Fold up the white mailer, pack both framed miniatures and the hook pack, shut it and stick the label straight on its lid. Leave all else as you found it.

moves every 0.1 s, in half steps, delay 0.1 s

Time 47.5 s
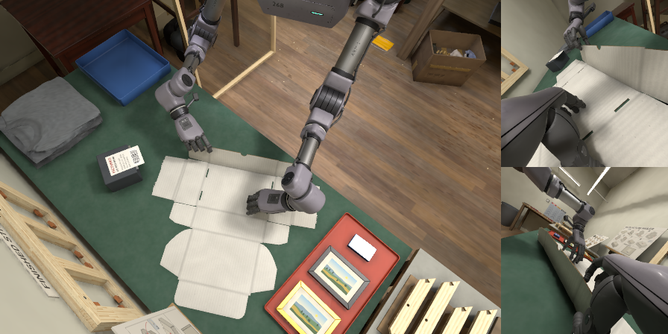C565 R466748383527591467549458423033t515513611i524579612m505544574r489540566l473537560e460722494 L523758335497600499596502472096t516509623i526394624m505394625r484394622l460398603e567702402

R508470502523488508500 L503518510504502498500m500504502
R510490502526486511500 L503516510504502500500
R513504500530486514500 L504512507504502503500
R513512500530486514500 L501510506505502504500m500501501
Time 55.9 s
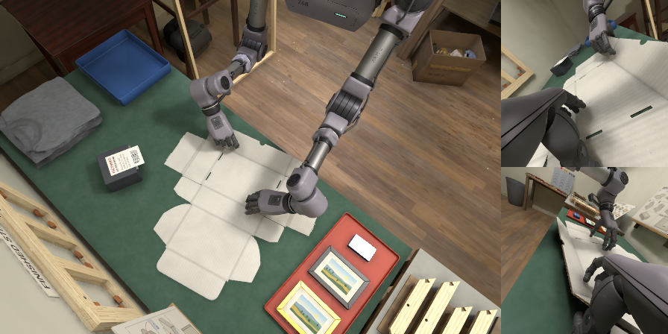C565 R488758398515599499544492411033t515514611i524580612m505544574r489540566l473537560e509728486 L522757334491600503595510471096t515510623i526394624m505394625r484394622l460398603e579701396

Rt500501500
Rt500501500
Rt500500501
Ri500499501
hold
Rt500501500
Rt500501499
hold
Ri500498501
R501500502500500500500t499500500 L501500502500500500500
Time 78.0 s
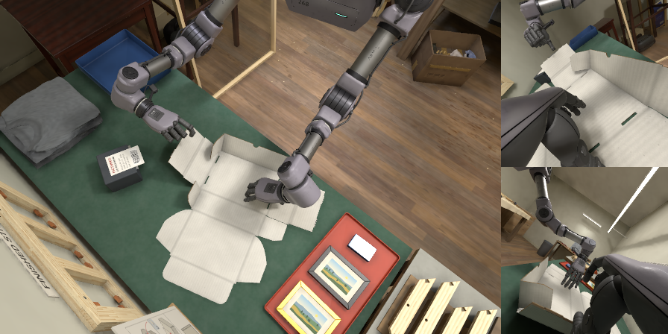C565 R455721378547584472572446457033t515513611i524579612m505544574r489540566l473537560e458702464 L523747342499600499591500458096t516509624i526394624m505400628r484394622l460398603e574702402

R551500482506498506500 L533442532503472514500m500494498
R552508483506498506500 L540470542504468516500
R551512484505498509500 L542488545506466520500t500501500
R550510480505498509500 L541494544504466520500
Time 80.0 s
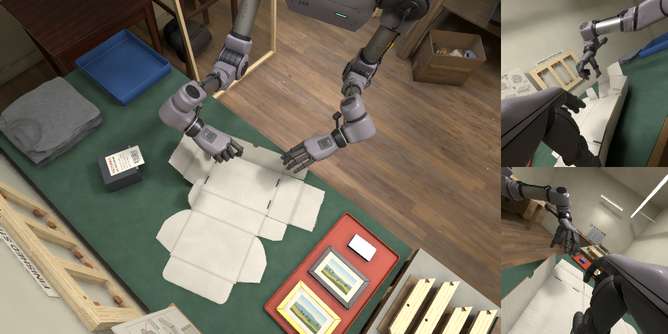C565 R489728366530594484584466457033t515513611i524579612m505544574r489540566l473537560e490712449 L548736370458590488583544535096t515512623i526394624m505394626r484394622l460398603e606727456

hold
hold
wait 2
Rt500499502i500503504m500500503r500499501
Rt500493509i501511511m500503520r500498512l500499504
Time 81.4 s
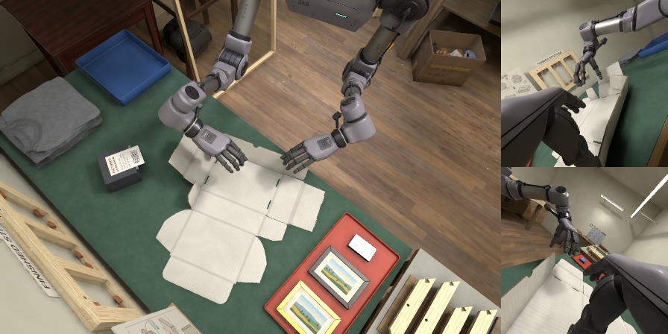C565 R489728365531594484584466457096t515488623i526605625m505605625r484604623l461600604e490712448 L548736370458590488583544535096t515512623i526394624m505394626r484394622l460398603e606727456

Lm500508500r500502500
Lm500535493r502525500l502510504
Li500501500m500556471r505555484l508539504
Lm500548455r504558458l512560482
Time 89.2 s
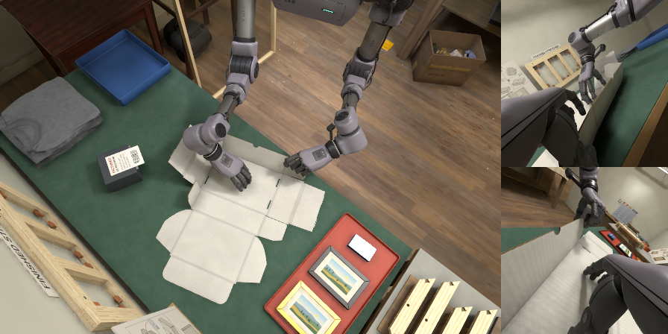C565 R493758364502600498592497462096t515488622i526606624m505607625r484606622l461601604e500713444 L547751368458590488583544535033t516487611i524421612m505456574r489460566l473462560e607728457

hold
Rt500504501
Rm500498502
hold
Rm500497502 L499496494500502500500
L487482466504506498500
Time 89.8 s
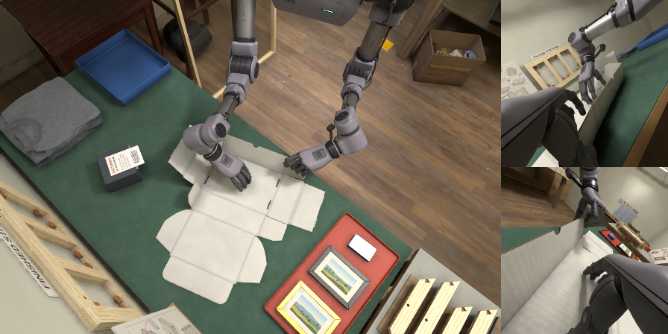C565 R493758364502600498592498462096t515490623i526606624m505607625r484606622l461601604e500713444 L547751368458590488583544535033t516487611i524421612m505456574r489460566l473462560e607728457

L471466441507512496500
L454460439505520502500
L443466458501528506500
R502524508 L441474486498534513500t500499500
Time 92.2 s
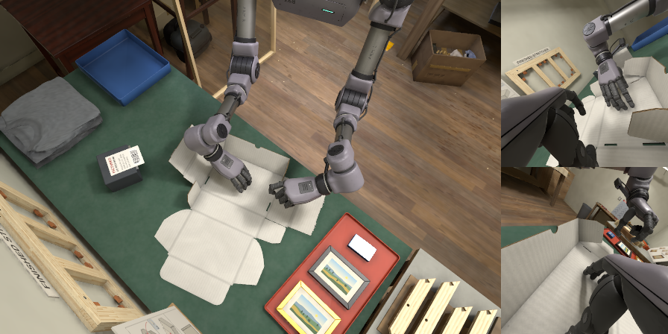C565 R493758363501600498592498460096t516491623i526606624m505608625r484606622l461601604e501713444 L534739330467594493593534514033t516487611i524421612m505456574r489460566l473462560e591713409

L499560421499496485500
Rm500489503 L496564432498500488500
L493560445497502490500
Rm500488503 L497548461497502490500
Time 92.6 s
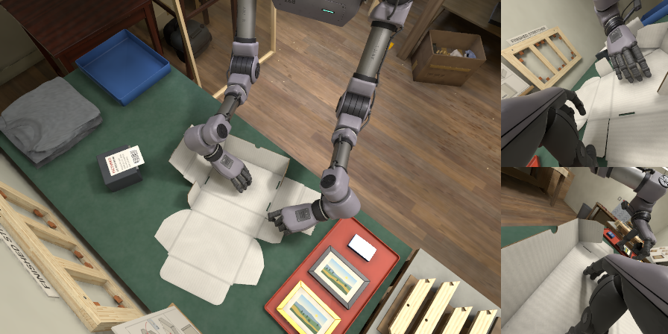C565 R493758363501600498592498460096t516491623i526606624m505608625r484606622l461601604e501713444 L534750314475597492595526515033t516487611i524421612m505456574r489460566l473462560e586700395

L499526480
hold
hold
Rm500488504
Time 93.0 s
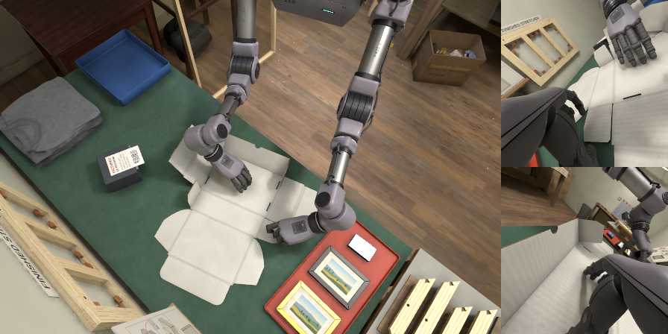C565 R493758363501600498592498460096t515490623i526606624m505607625r484606622l461601604e501713444 L534755309478597491596523515033t516487611i524421612m505456574r489460566l473462560e585695391

hold
hold
Rm500488503
Rt499502501
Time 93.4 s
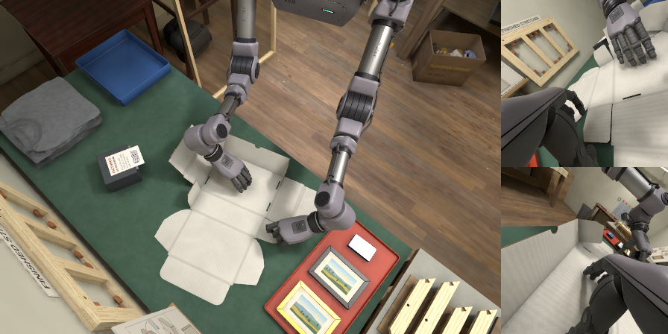C565 R493758363502600497592498460096t515490623i526606624m505607626r484606622l461601604e500713444 L534755309478597491596523515033t516487611i524421612m505456574r489460566l473462560e585695391

L501506506
Rt499502500
Rm500488503
hold
Rt500502501
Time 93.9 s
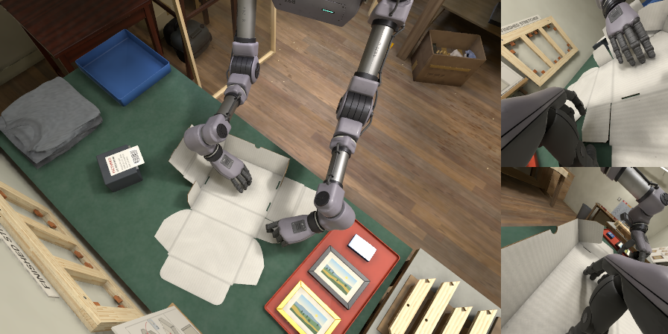C565 R493758363502600497592498460096t515491623i526606624m505607625r484606622l461601604e501713444 L534755310478597491596523515033t516487611i524421612m505456574r489460566l473462560e585695391

hold
hold
Rt500502500m500487502 L500502504
Rt500501500
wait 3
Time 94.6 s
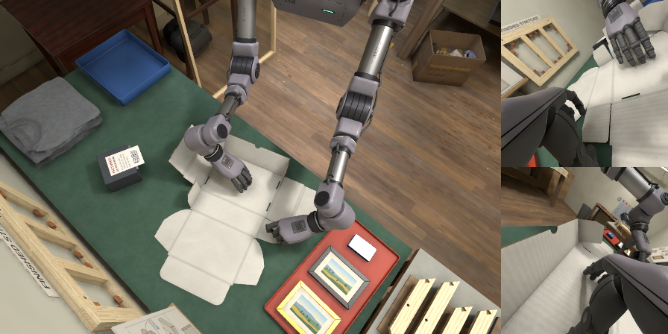C565 R493758363501600497592498461096t515490623i526606624m505607625r484606622l461601604e501713444 L534755310478597491596523515033t516487611i524421612m505456574r489460566l473462560e585695391

Rt501502500m500488503
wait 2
Rt501503501
L501504502
L499516494493492499500
L494530485485486497500
L493532490486488496500
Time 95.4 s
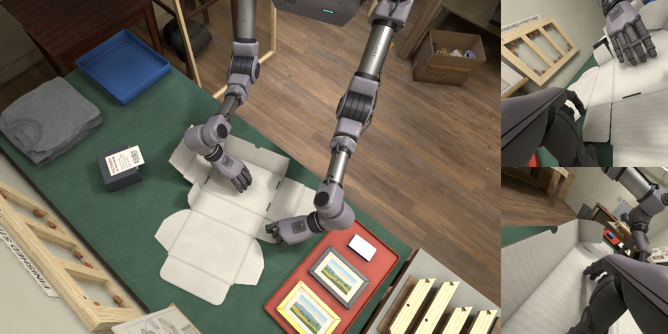C565 R493758363501600498592498461096t515490623i526606624m505606625r484606622l461601604e501713444 L533757308479597487596523517033t516487611i524421612m505456574r489460566l473462560e584696392

L494518497
L493508504
L488506511
L482504514
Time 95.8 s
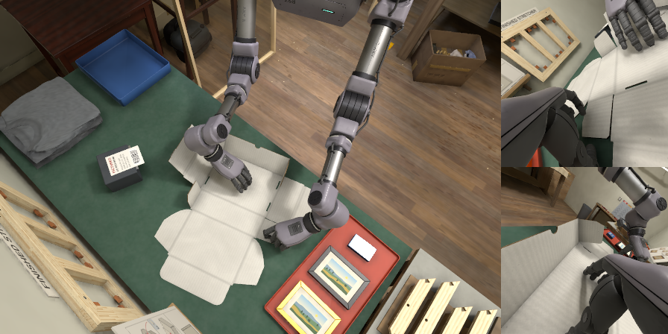C565 R493758363501600498592498461096t515490623i526606624m505606625r484606622l461601604e501713444 L532760307482597482596522520033t515486611i524421612m505456574r489460566l473462560e582696393

Rt501502500 L482504514499500503500
L490500512497500515500
Rt501502501 L500496509495500530500
L506492508496500539500
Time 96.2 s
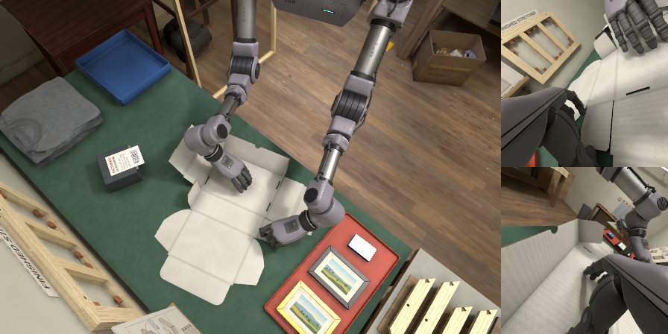C565 R493758363501600498592498461096t516491623i526606624m505607625r484606622l461601604e501713444 L529760308478596480595526519034t515488611i524421612m505456574r489460566l473462560e582698394

L506490508494500540500
L505486509492500540500
Rt500502500 L505482509494500540500
L502476508495500532500t502498499
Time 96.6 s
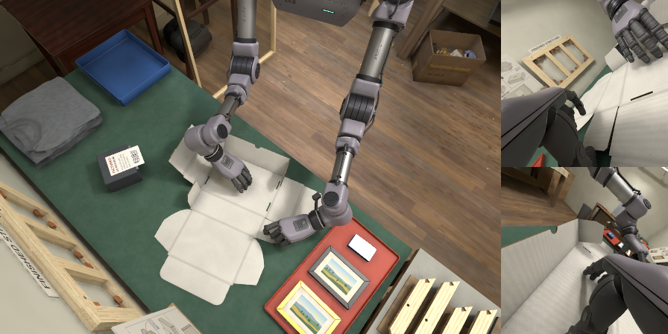C565 R493758363501600498592498461096t516491623i526606624m505606625r484606622l461601604e501713444 L530757308454585476585550517035t514488611i524421612m505456574r489460566l473462560e591702396

L498472508495500525500
L490466512497500515500t503497499
L481460515
L464456522
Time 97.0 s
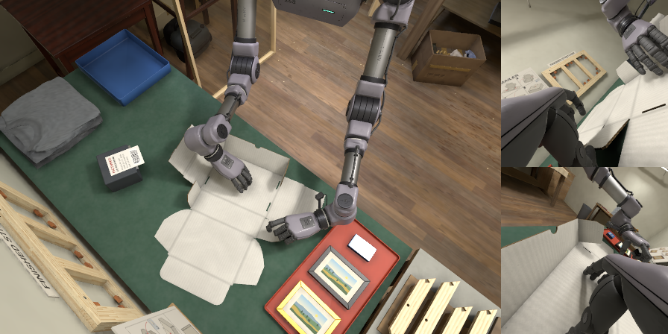C565 R493758363501600497592498461096t515490623i526606624m505606625r484606622l461601604e501713444 L529749309440575472574565515033t515486611i524421612m505456574r489460566l473462560e595706399

L446454526502500499500
Rm500489503 L432470534506502494500
L424488536509502491500t502500501
Rm500489503 L426504535509504486500t501500501
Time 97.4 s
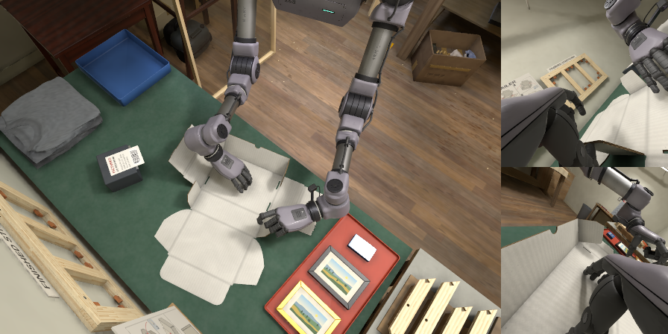C565 R493758363501600498592498461096t515491623i526606624m505606625r484606622l461601604e501713444 L518741314441577475576563516032t517486610i524421612m505456574r489460566l473462560e586708404

L429518533508504485500
L433534531510504485500t500500501
Rt501501500 L438546528510504485500
L451558524507502487500t500501500
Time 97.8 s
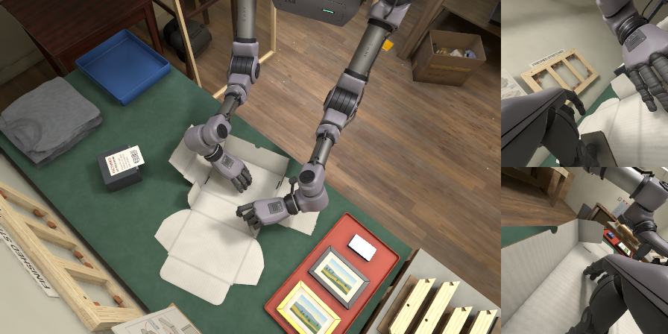C565 R493758363501600498592498461096t515491623i526606624m505607625r484606622l461601604e501713444 L503746320449584482582554517032t517486611i524421612m505456574r489460566l473462560e575704404

L463562520504502491500t500501500
L490518510t499501500
L518460495498500501500
L546436484495498503500t499500500
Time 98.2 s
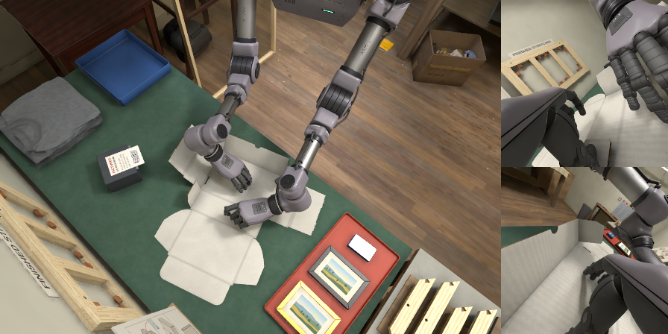C565 R493758363501600498592498461096t516491623i526606624m505607625r484606622l461601604e501713444 L498752322453587485585550517033t516487611i524421612m505456574r489460566l473462560e572702403

Rm500488503 L563442478495496503500
L574462472495496498500
L574480469496496493500
L554490478
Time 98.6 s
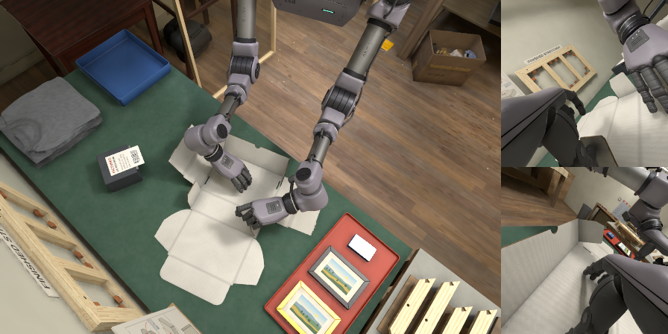C565 R493758363501600497592498461096t516491623i526606624m505607625r484606622l461601604e501713444 L511741316453586480585550517033t515487611i524421612m505456574r489460566l473462560e580706404

hold
L504502503500500500500
hold
hold
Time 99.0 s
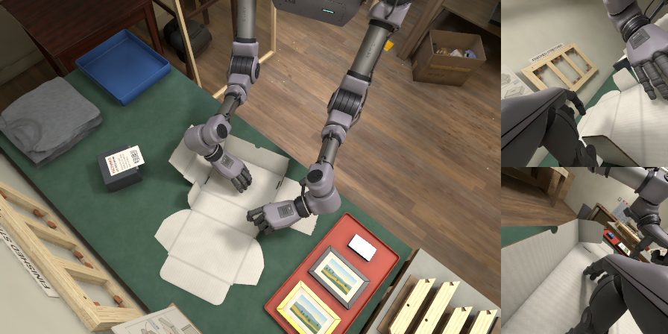C565 R493758363501600497592498461096t516491623i526606624m505607625r484606622l461601604e501713444 L515740314455587479586549518033t515487611i524421612m505456574r489460566l473462560e582706403

Lt508502506i499506503m500505501r500506499l501504500
Rm500488503 Lt514512505m500501506
Lt514518503i499507503m500497509r500505500l501504500
Lt515521500i501486502m500496509r500503502l501503502
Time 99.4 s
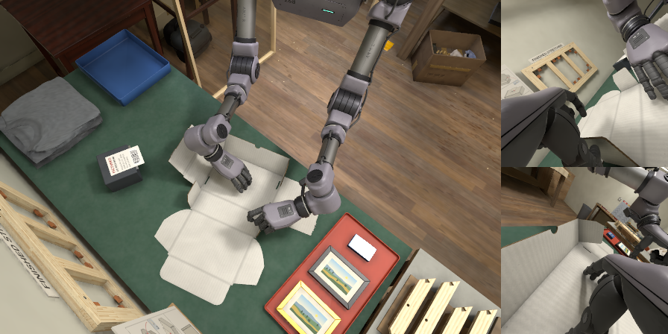C565 R493758363501600497592498461096t516491623i526606624m505607625r484606622l461601604e501713444 L515740314455587479586549518033t523491616i523425615m505459576r489464565l474466560e582706403

Lt516516498i501486502m500495509
Lt516511497i501485501m500495509r500501501
Rm500487503 Lt515507496i501485499m500494509
Lt510506497i501487499m500493509
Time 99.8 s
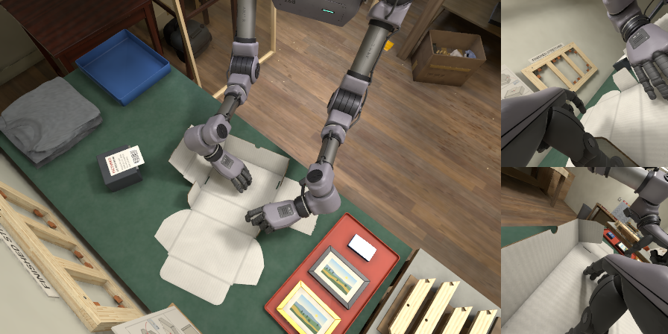C565 R493758363501600497592498461096t516491623i526606624m505607625r484606622l461601604e501713444 L515740314455587479586549518065t543513615i524412617m505453589r489467567l474469562e582706403

Lt505505499i501490500m500492508
Lt502505500i501494501m500491508
Lt501505500i501495501m500491508
Lt500505499i500495500m500490507
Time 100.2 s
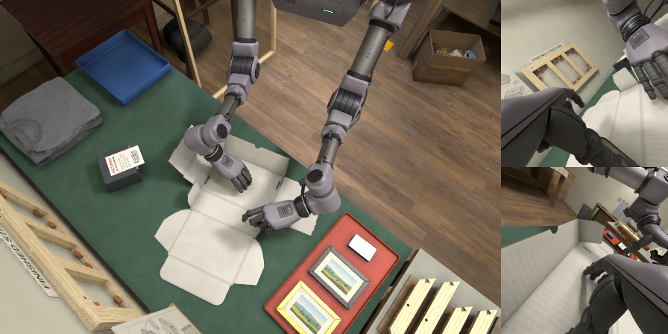C565 R493758363501600497592498461096t516491623i526606624m505607625r484606622l461601604e501713444 L515740314455587479586549518087t553521613i526397618m505442601r489467567l474469562e582706403

Lt500506498i501494500m500489506
L502496504503498501500t500506498i501495500m500488506
L505474504515496503500t500505497i501495499m500488505
L507458505530492505500t499506496i500495499m500487504
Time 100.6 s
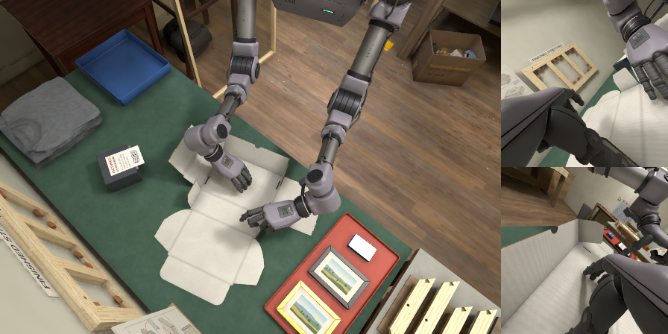C565 R493758363501600497592498461096t516491623i526606624m505607625r484606622l461601604e501713444 L516739314455587480585549520096t554525612i527390618m505428610r489467567l474469562e582706403

L508466502540488508500i500495499m500487503
L509486504549484510500i500496500m500486503
L512498505551484511500i500496499m500489502
L514500504553484510500i500496499m500492502
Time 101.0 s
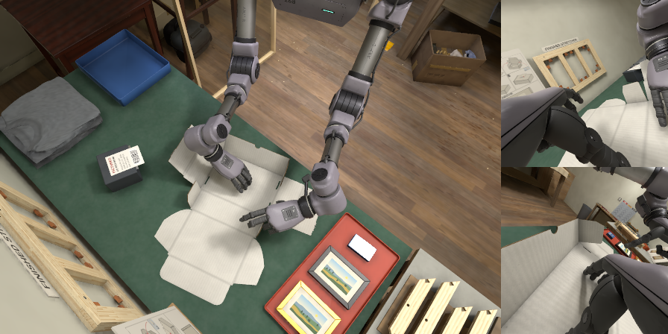C565 R493758363501600497592498461096t516491623i526606624m505606625r484606622l461601604e501713444 L517733315450586502579545542096t552532608i527383617m505410615r489467567l474469562e583703399

L512502505553484510500i500495498m500494502
L513504507554484512500i500496499m500496502
L513504507551484511500i500496498m500496502
L512506505551484511500i500496498m500496502
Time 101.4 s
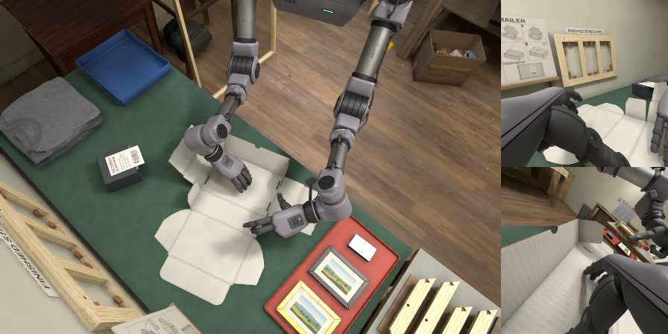C565 R493758363501600497592498461096t516491623i526606624m505607625r484606622l461601604e501713444 L519733317441576527570531565096t552532608i528378615m505403617r489467567l474469562e586701396

L510506506554484512500i500496498m500496502
L513506507551484511500m500496502
L511506508551484511500i500497498m500496502
L511508508548486509500i500497498m500495501
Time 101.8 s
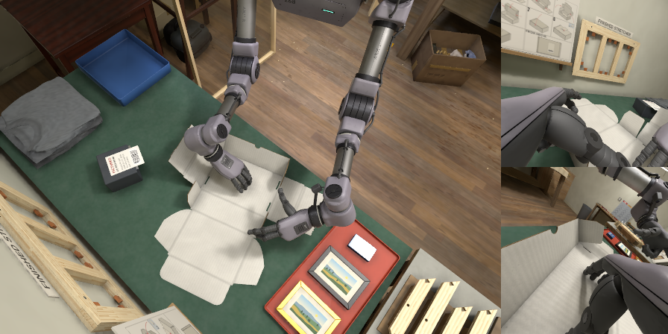C565 R493758363501600497592498461096t516491622i526606624m505606625r484606622l461601604e501713444 L521733318431557545559510580096t552532608i528373612m505397620r489467567l474469562e589699394

L508506507531492506500m500495501
Lm500495501
Lm500495501
Lm500495501
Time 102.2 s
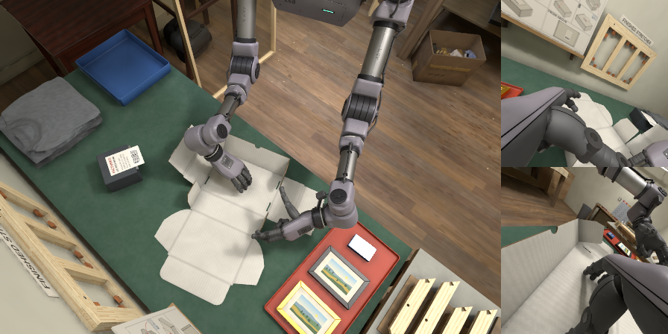C565 R493758363501600497592498461096t516491622i526606624m505606625r484606622l461601604e501713444 L522733319426545550555497583096t552532608i529370611m505391622r489467567l474469562e590699393

Lm500495500
Lm500495500
Rt500501501 Lm500495500
Lm500495500
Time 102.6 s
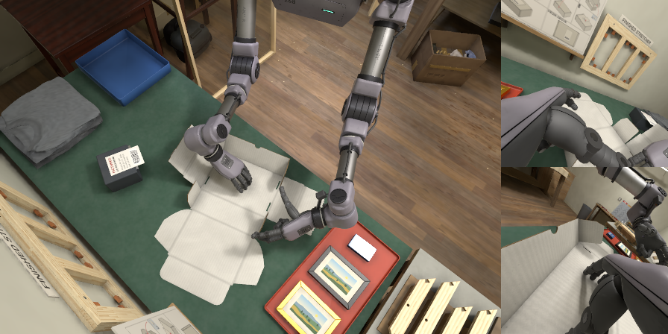C565 R493758363501600497592498461096t516491622i526606624m505606625r484606622l461601604e501713444 L522733319426545550555497583096t552532608i529370610m505384622r489467567l474469562e590699393

Lm500495500
Lm500496500
Rt500502500
Rt500501500m500488503
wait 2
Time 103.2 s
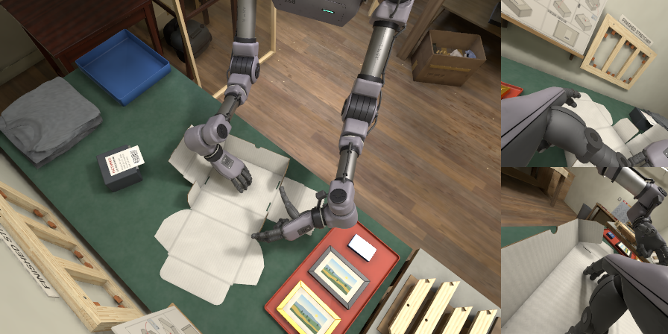C565 R493758363501600497592498461096t515491623i526606624m505606625r484606622l461601604e501713444 L522733319426545550555497583096t552532608i529370610m505377622r489467567l474469562e590699393

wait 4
R498526510 L489524508500494500500
L475546513500490500500
R498528508 L473562517502490499500
L482562509500492500500
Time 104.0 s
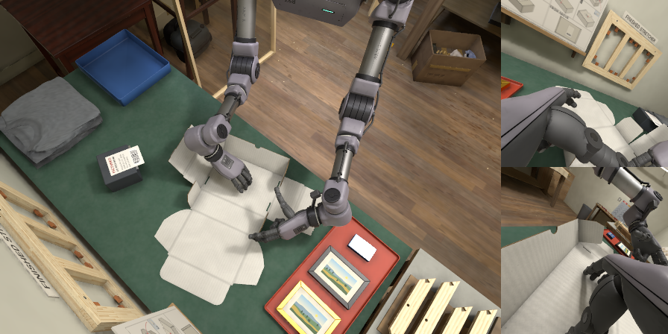C565 R493758363501600498592498461096t516491623i526606624m505606625r484606622l461601604e501712443 L518740320424545547551497586096t552532608i529370610m505377622r489467567l474469562e587701395

R499530507 L494566510
R498532505m500489503 L502556512
L512530518500506500500
Rm500490503 L521502523501512502500
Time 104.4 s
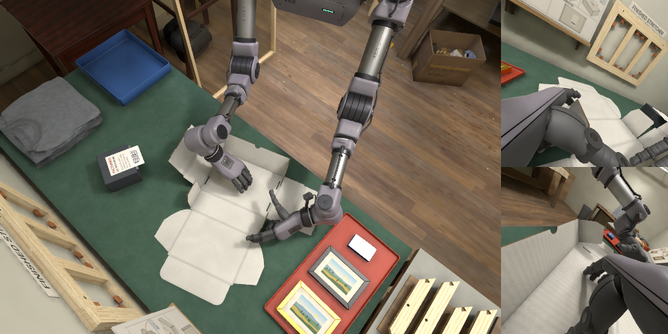C565 R494758362502600498592497462096t517490623i526606624m505605625r484606622l461601604e500712443 L517751323424545546551497586096t552532608i529370610m505377622r489467567l474469562e587698393

Rm500491503 L525482521503518505500
L524478519505522509500
Rt498503500 L526474518505522513500
Rm500492503 L525474521506520515500m500505501
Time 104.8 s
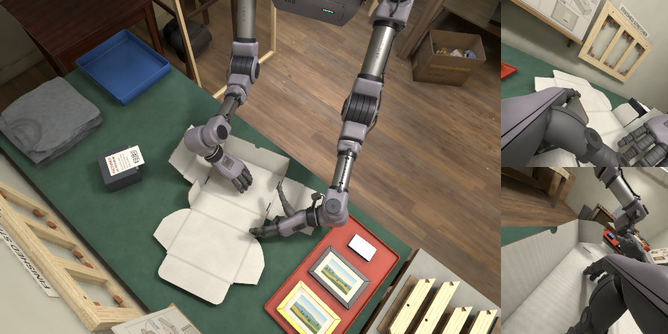C565 R494758362502600498592498462096t517489623i526606624m505605625r484606622l461601604e500712443 L521747326428540556561498579096t552532608i529370610m505374621r489467567l474469562e589697391

Rm500492504 L523478526508516514500m500508502
Rt497504501m500492504 L522480524508512514500m500512504
L517492523507508510500m500514506
Rm500492503 Lm500511506
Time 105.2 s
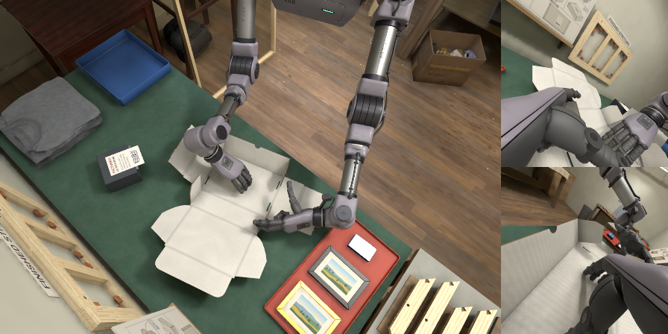C565 R493758362502600498592497462096t516490623i526606624m505606625r484606622l461601604e500712443 L526742331430530565569502573096t552532608i529370610m505376620r489467567l474469562e592692387

Rt497503501 Lm500508505
R498532510m500493503 Lm500507505
Lm500507505
Rt496503500
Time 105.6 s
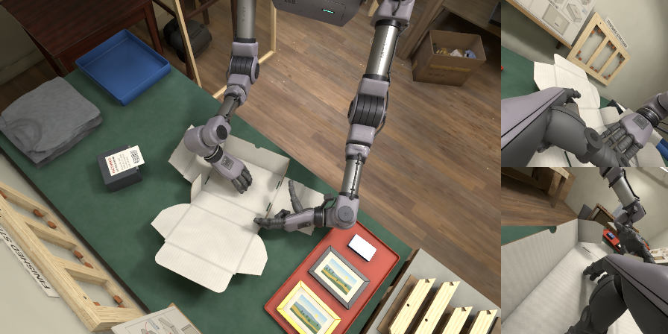C565 R493758362502600498592498461096t516490623i526606624m505605625r484606622l461601604e500712443 L526741331430529565569503572096t552532608i529370610m505375622r489467567l474469562e592691386

Rt496502500 L503508510m500510504
Rm500494503 Lm500508502
Lm500505501
Lm500504500
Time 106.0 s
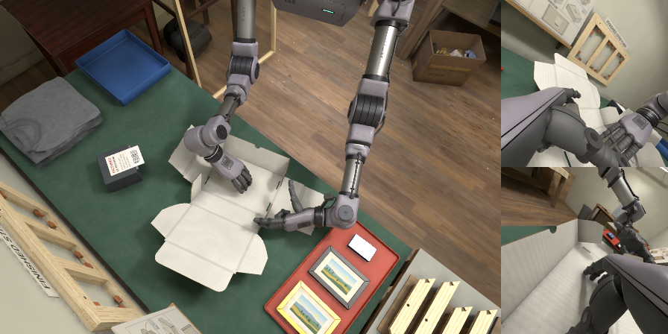C565 R493758362502600498592497461096t515490623i526606624m505606625r484606622l461601604e500712443 L526741331430529565569503572096t552532608i529370610m505376622r489467567l474469562e592693387

hold
Lm500507502
Lm500509503
Rm500495503 L503506505m500510505
Lm500508506
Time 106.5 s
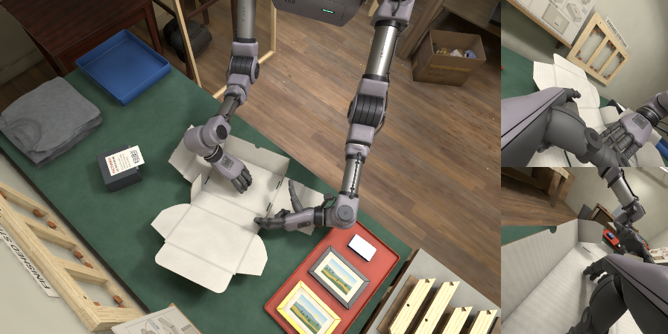C565 R493758362502600498592497461096t515491623i526606624m505606625r484606622l461601604e500712443 L526741331430529565569503572096t552532608i529370610m505376620r489467567l474469562e592693387

Lm500506505
Lm500507505
L505508509502500499500
Rt498502500 L510504522506498506500m500511504
